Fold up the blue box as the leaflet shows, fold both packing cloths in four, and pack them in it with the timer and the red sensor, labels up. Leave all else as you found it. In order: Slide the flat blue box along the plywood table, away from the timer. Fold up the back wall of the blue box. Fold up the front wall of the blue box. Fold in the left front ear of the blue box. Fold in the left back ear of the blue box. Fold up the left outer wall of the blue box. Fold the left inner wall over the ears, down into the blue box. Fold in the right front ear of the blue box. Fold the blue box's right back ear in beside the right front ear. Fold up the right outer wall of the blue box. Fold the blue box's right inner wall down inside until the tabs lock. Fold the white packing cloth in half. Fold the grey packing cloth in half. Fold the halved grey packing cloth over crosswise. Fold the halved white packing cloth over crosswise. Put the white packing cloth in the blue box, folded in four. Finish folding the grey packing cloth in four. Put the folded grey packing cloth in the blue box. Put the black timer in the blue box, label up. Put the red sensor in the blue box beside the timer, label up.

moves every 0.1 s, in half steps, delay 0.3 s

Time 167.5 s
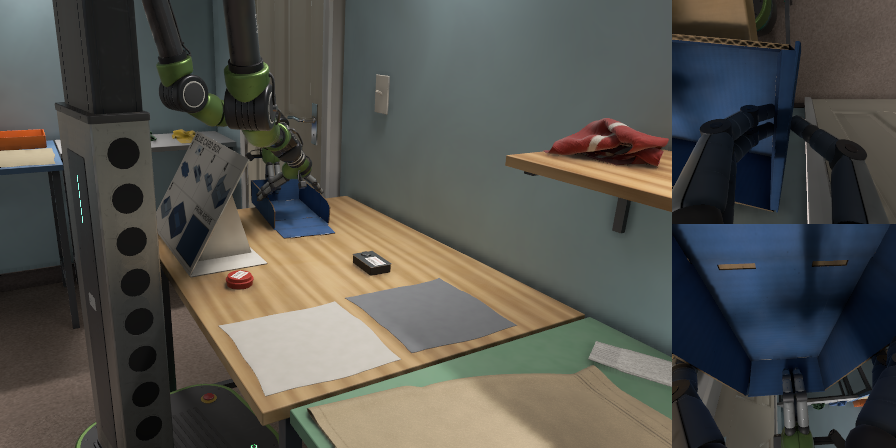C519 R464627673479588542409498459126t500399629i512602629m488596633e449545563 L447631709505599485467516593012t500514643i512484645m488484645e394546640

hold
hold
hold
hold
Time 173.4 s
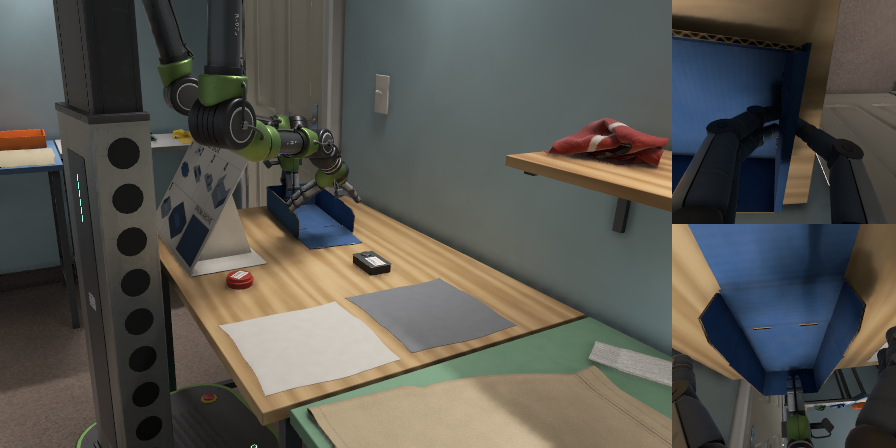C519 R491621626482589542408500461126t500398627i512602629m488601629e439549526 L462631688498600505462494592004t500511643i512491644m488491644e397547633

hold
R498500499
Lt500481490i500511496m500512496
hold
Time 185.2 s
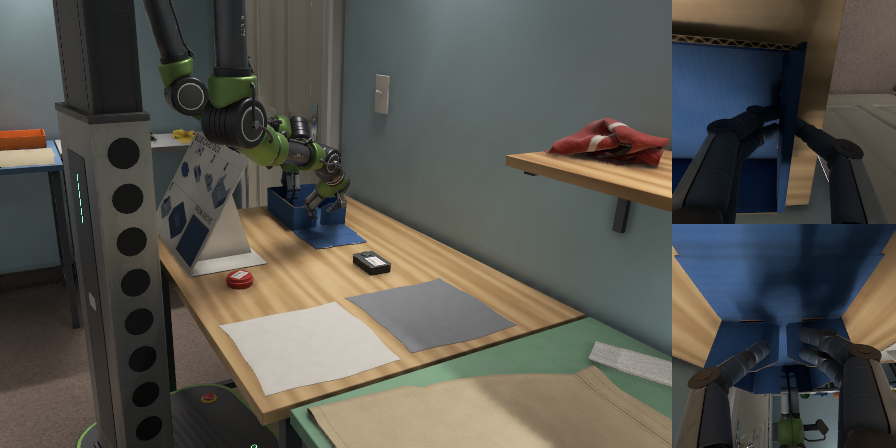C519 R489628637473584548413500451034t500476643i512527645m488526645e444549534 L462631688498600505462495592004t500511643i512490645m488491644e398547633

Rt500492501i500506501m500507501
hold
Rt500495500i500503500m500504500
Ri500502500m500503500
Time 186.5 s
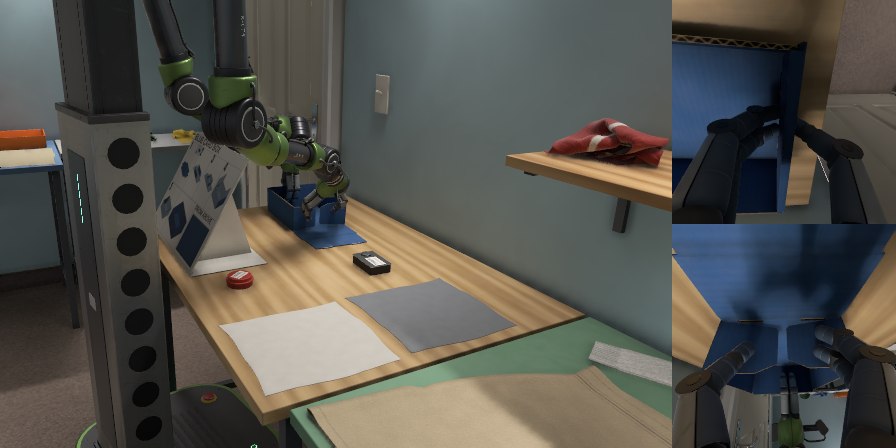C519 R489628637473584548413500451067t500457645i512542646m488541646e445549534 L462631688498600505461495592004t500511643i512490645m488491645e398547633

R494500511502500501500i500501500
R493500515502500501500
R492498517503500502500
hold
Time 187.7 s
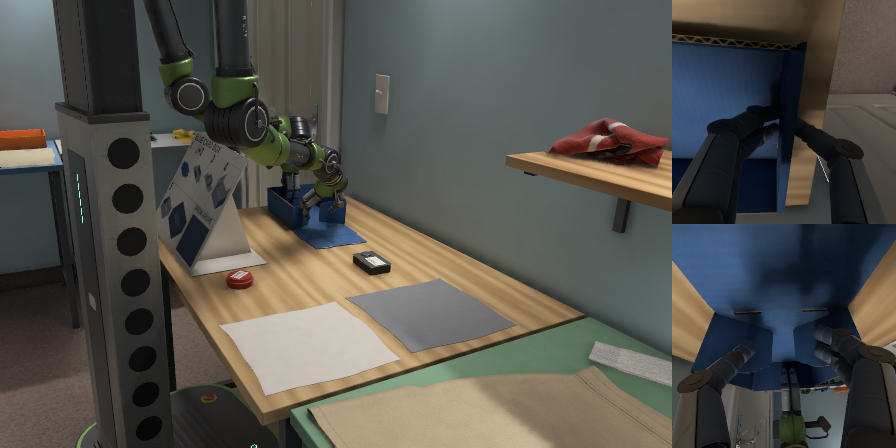C519 R487628640472582550412500452062t500461645i512539646m488540646e446549536 L462631688498600505461495592004t500511643i512490645m488490645e398547633

R495498506t500496500i500502500
R492498514i500502500
R491500518t500497500m500504500
R490500520t500495500i500504500m500505500
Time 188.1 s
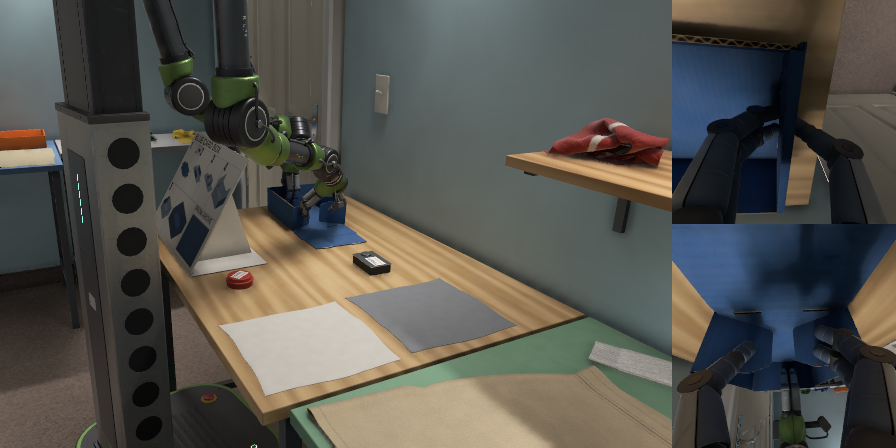C519 R487628640472582550412500452066t500458645i512542646m488540646e446549536 L462631688498600505461495592004t500511643i512490645m488490645e398547633

R490500520t500495500i500504500
R491498518t500495500m500504500
Rm500504500
Rt500497500
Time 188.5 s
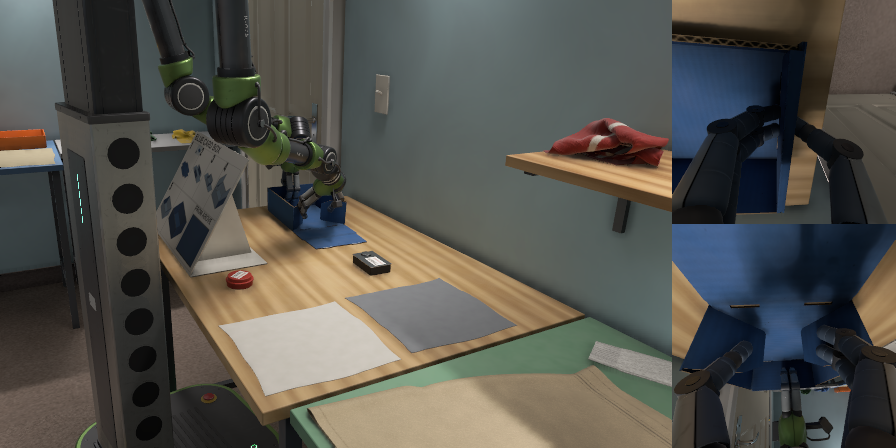C519 R485628644472582550412500452075t500454645i512546646m488545646e447549538 L462631688498600505461495592004t500511643i512490645m488490645e398547633

hold
hold
R499500502501502498500t500497500i500503500m500504500
R498500503t500494500i500505501m500507501
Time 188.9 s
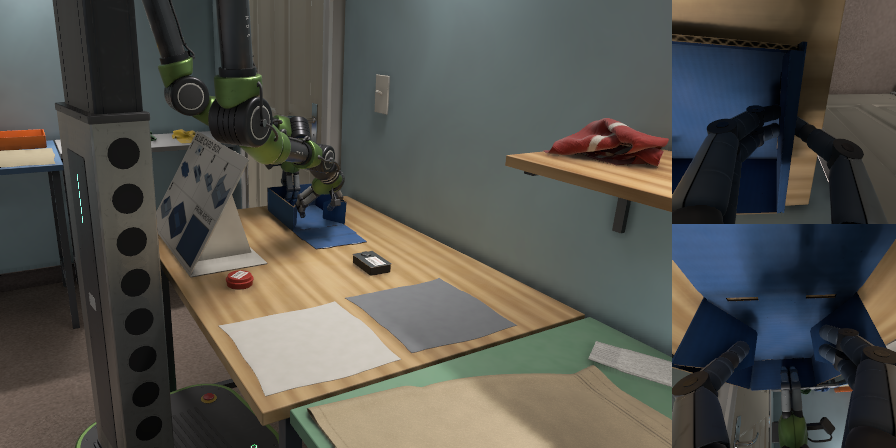C519 R485628645472582550413500452078t500451645i512546646m488547646e447549539 L462631688498600505461495592004t500511643i512490645m488490645e398547633

R498500503
R498500503500502500500t500493500i500504500m500507500
R498500503
R496500505t500495499m500504499
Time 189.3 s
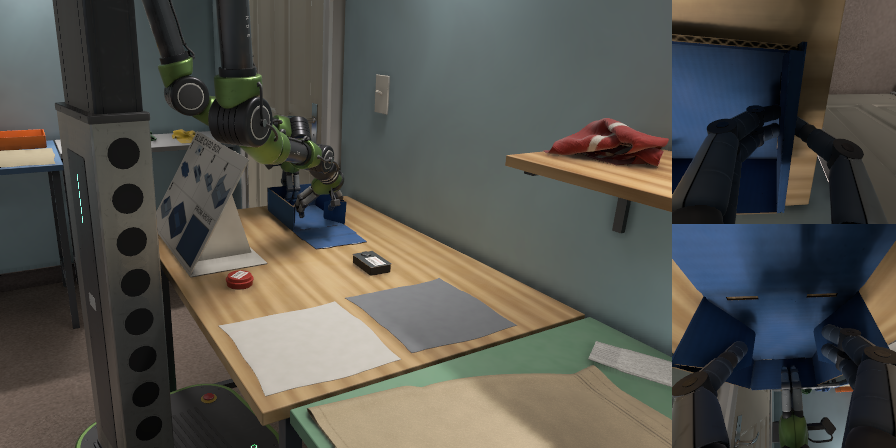C519 R485628646473582551412500452086t500448646i512551647m488552647e447549539 L462631688498600505461495592004t500511643i512490645m488490645e398547633

R498498503t500498500
Rt500506500i500496500m500497500
Rt500513501i500491501m500491501
Rt500516500i500489500m500488500
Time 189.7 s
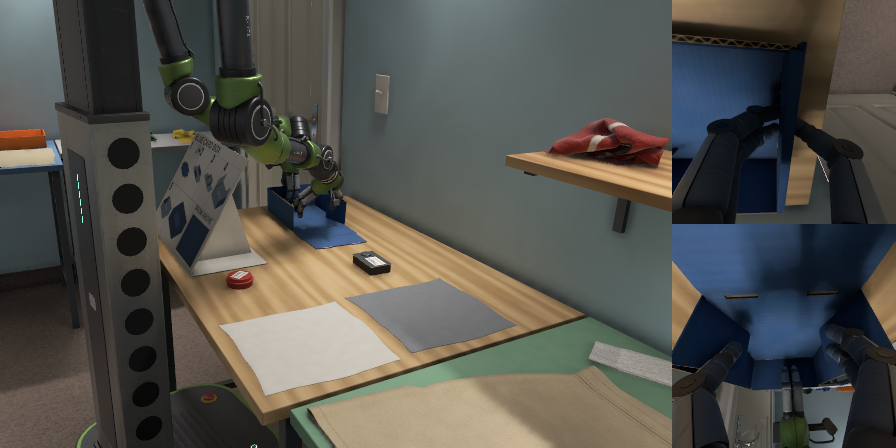C519 R485628646473582551412500453094t500443645i512553647m488556647e447549539 L462631688498600505461495592004t500511643i512490645m488490645e398547633

Rt500509500i500495500m500492500
Rt500500499i500501500m500499500
Rt500494500i500505500m500503500
Rt500492500i500505500m500505500
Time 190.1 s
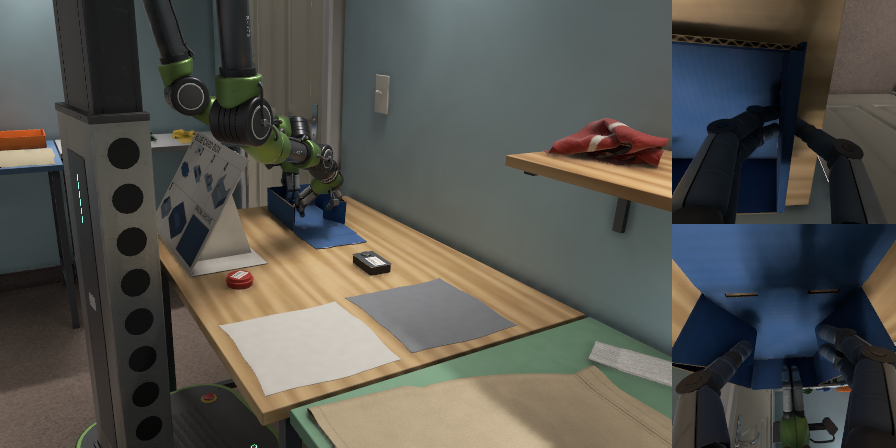C519 R485628647473582551412500453068t500459646i512543647m488544647e447549539 L462631688498600505461495592004t500511643i512490645m488490645e398547633

Rt500493500i500504500m500505500
Rt500494500i500504500m500505500
hold
Rt500497500m500504500
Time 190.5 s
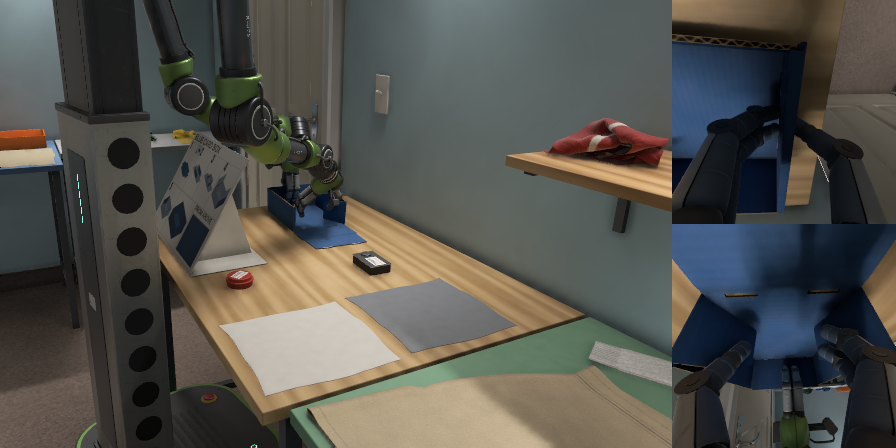C519 R485628647473582551412500453078t500452646i512548647m488547647e447549539 L462631688498600505461495592004t500511643i512490645m488490645e398547633

Rt500497500i500502500
Rm500503499
Rm500503499
hold
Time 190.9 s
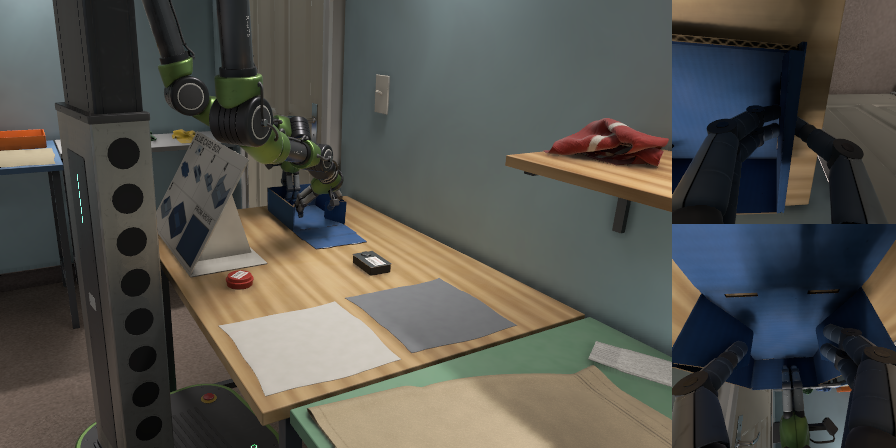C519 R485628647473582551412500453084t500449646i512551647m488549648e447549539 L462631688498600505461495592004t500511643i512490645m488490645e398547633

hold
hold
hold
hold
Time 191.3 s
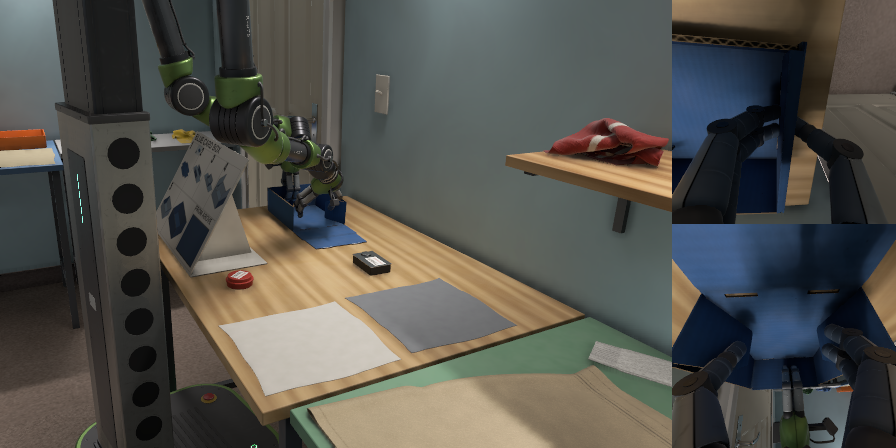C519 R485628647473582551412500453086t500448646i512552647m488551647e447549539 L462631688498600505461495592004t500511643i512490645m488490645e398547633

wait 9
R499500494498500499500t500501500i500498500m500499500
R500500490t500508500i500491500m500493500
R502498481497498498500t500517498i500485499m500486499
R507496475497498498500t500527496i500477498m500478498
R510496470495498496500t500523496i500481498m500482498
R515494464494498498500t500511498i500491499m500492499
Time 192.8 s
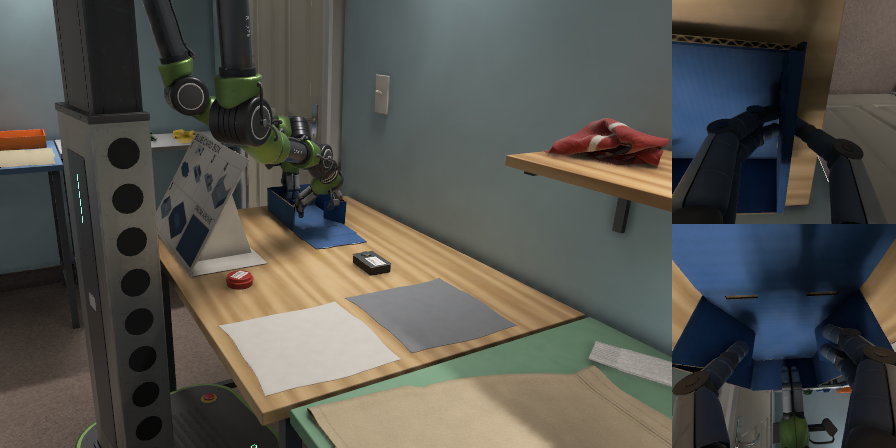C519 R485628645473582550412500453070t500457646i512544647m488543647e447549538 L462631688498600505461495592004t500511643i512490645m488490645e398547633

R521486453489498494500t500498500i500501500m500501500
R527476442486500495500t500492502i500504501m500504501
R529470446485508496500t500482503i500513501m500513501
R524470455488518503500t500491502i500505501m500505501
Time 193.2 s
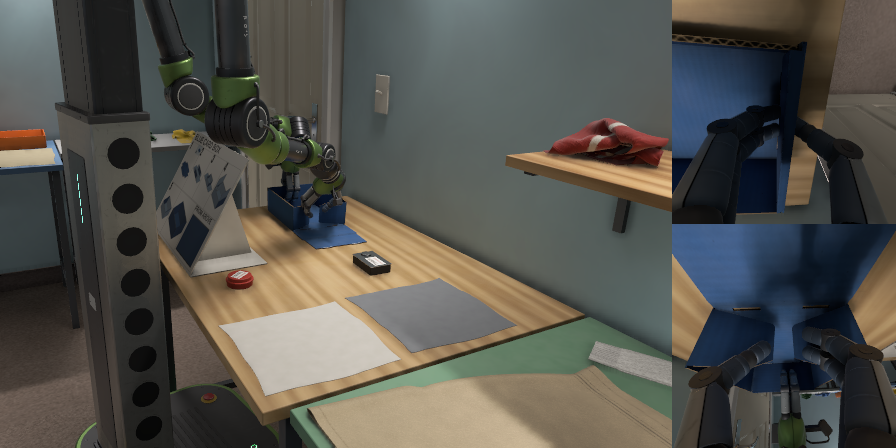C519 R487627639474585546413500451035t500476642i512528645m488528645e445549535 L462631688498600505461495592004t500511643i512490645m488490645e398547633

R517474468488528509500t500489501i500509500m500509500
R512474474489536514500t500496500i500503500m500504500
R510476477491540515500t500495500i500505500m500505500
R509474482492542517500t500497500i500504500m500504500
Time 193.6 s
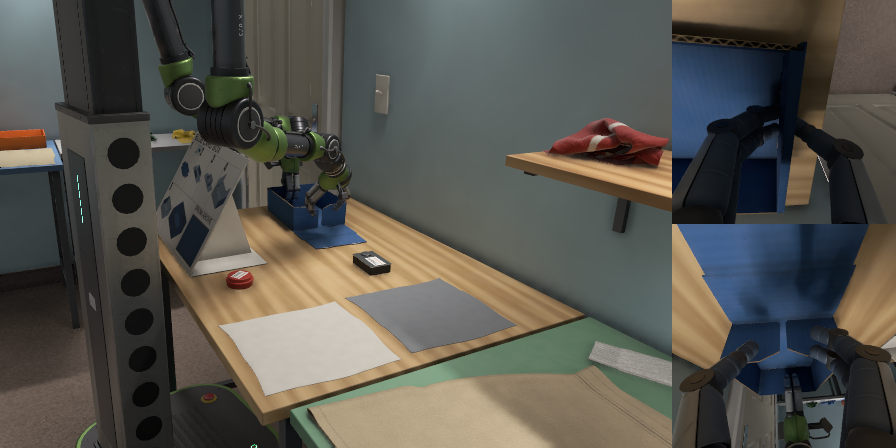C519 R492622631477588542409496459058t500462645i512537647m488537646e443549531 L462631688498600505461495592004t500511643i512490645m488490645e398547633

R507476485492540517500i500503500
R507476488492540517500t500498500i500502500
R507478488489540517500
R507478488489540517500i500501500
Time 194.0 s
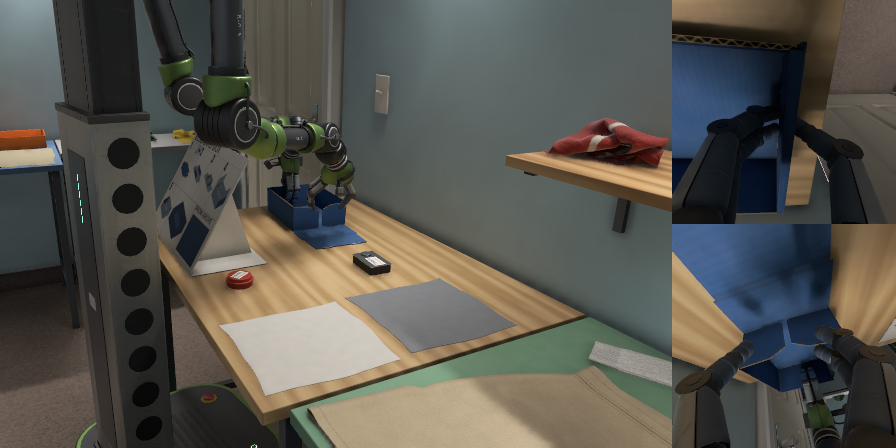C519 R494618628479588543402484485069t500457645i512542646m488543646e442549530 L462631688498600505461495592004t500511643i512490645m488490645e398547633

R505482486489540517500t500499500
R507486485492540517500t500499500i500501500m500501500
R508488483492540517500 L498504499498500499500
R509492482492540517500i500501500 L498502499497500498500
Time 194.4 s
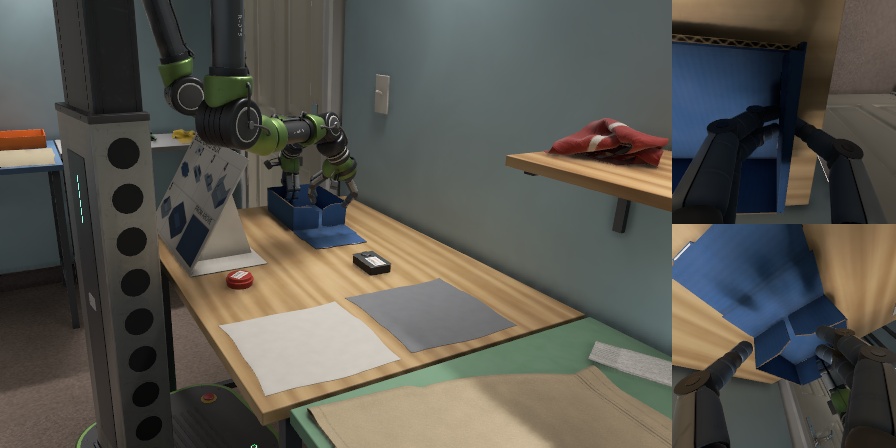C519 R495614625480588543404474510070t500456645i512543646m488543646e443549531 L462631688498600505461495592004t500511643i512490645m488490645e398547633

R511496479492540517500 L497502500494500498500
R515500474493542515500 L499502502494500498500
R520504467497542513500 L499502502494500498500
R524508463497542513500 L499500502495500496500
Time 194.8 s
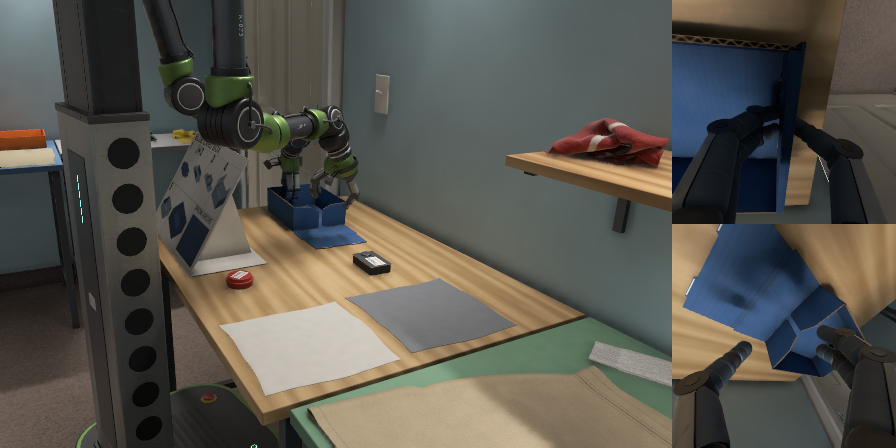C519 R496613623482588544411466530071t500455645i512544646m488543646e443549532 L462631688499600503461497592004t500511643i512490645m488490645e397547633

R526512459499542512500 L497500500495500496500t500480489m500511495
R529516459497542513500 L496500502494500498500
R528522461499542512500 L496500502494500498500
R524526465499542512500 L496500502494500498500
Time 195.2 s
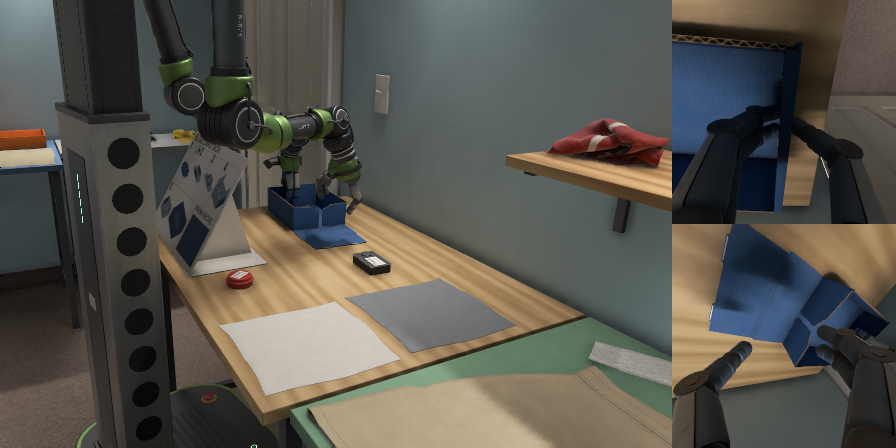C519 R500614617486587547424460551071t500455645i512544646m488543646e443549532 L462631689501600500461501592004t500510643i512490645m488490645e397547634

R519530475499542512500
R516538482499542512500
R512558491500542510500
R511572496501540506500
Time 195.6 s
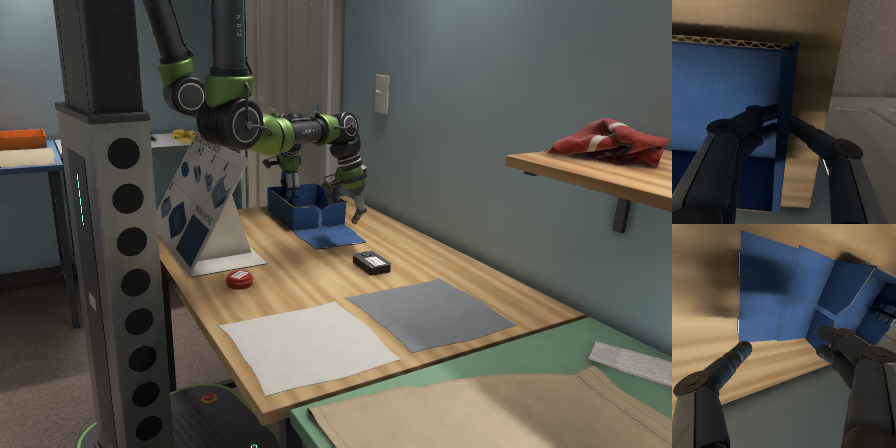C519 R505619611492587549442456568071t500455645i512544646m488543646e443549533 L462631689502600496461505592003t500510643i512489645m488490645e397547634

R505558496500528503500
R501532498
hold
hold
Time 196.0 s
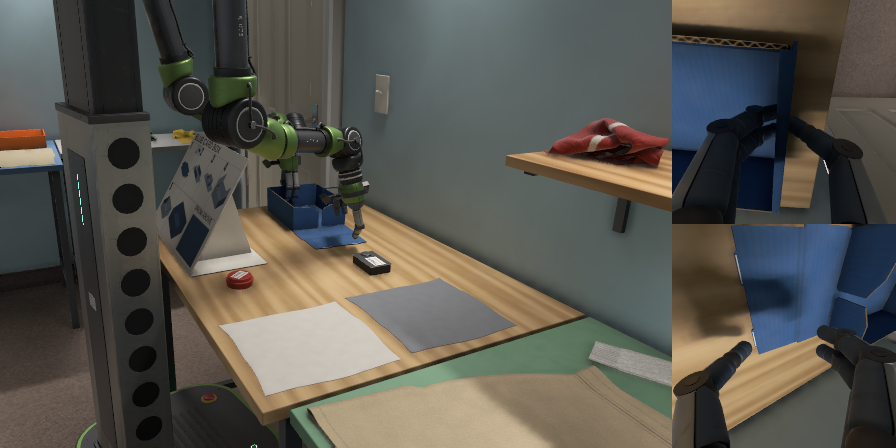C519 R507629610499586550461453580071t500455645i512544646m488543646e445549535 L462631689502600496461505592003t500510643i512489645m488489645e397547634

R498500499500500500500
hold
L497500500498500499500
R498498499 L498500503494500495500
L496502505488500493500
L496502505486500492500
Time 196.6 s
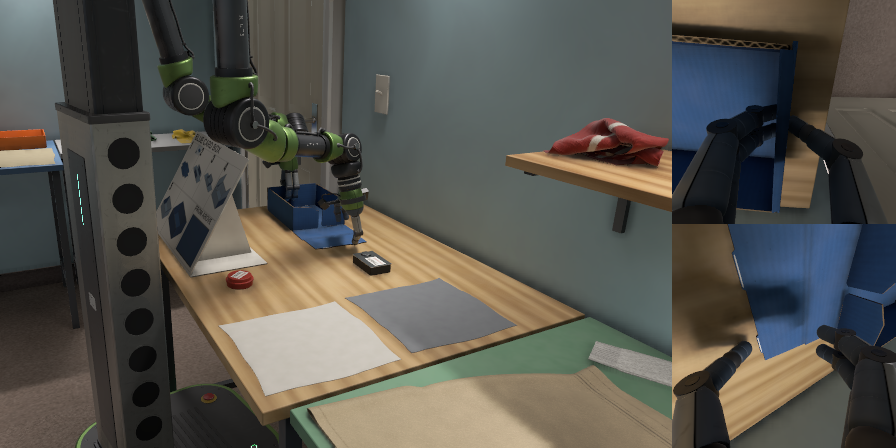C519 R508631610500586550463453580071t500455645i512544646m488543646e445549535 L462631689502600496461505592003t500510643i512489645m488490645e397547634

L495502506483502492500
L495504506483500492500t500483490i500514494m500514494
L496504505486500495500
L498502503
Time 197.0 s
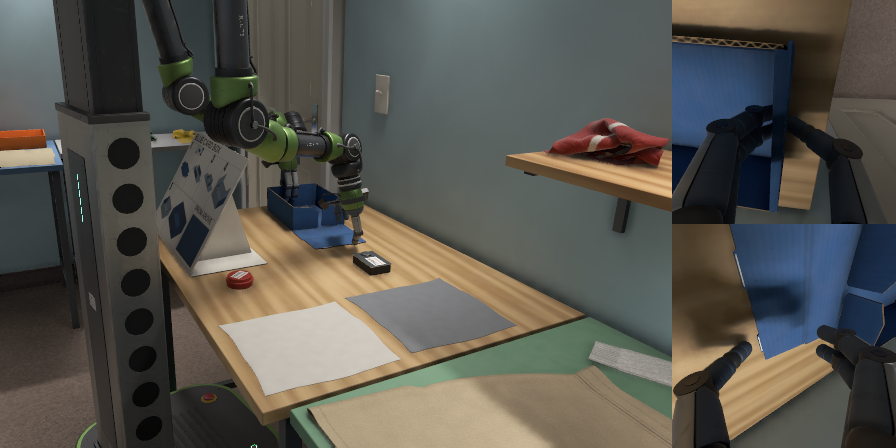C519 R507630610500586550463453580071t500455645i512544646m488543646e445549535 L462631689506599488462514591003t500509642i512488645m488489645e396547635

hold
hold
hold
L497502500492500494500t500484492i500515494m500515494
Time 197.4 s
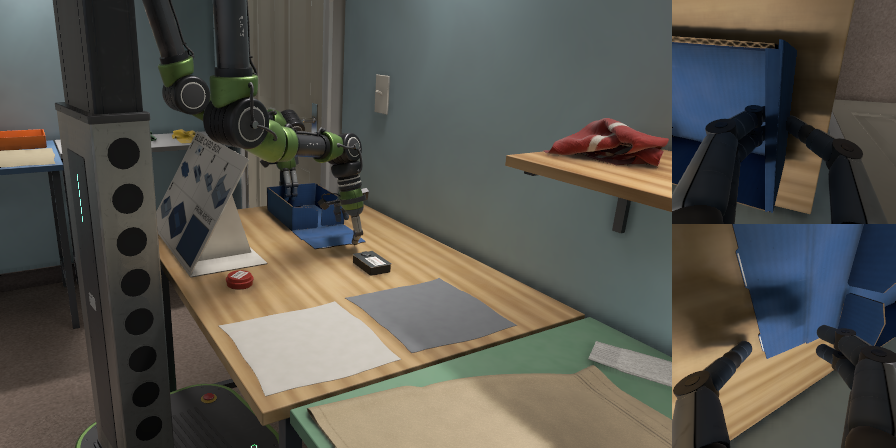C519 R507630610500586550463453580071t500455645i512544646m488543646e445549535 L462632690508598482462520590003t500508642i512488645m488488645e397547637

L496502505483500492500
L495504506479500489500
L495504506476500489500
L496504505476500489500
